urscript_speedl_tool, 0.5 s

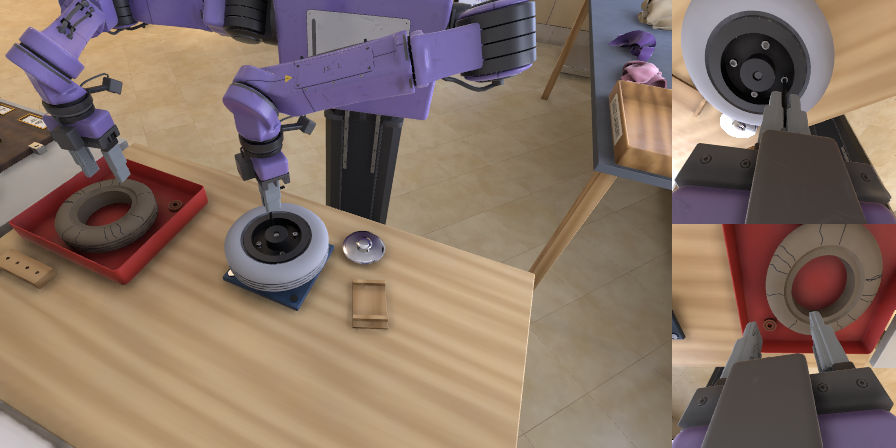R -429 466 563, 0 100 0, -98 0 21, 56. L -112 491 510, 0 100 0, -48 0 88, 8. Base. Camera 637, 1 73 68, 100 -2 0

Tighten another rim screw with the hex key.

speedl(in_tool([0.000, 0.000, 0.000, 0.00, 0.00, 0.00]), a=5) # right
rq_move(102) # right
speedl(in_tool([0.004, -0.008, -0.001, 0.00, 0.00, 2.07]), a=5) # left
rq_move(255) # left
set_base([0.000, 0.000, 0.000])
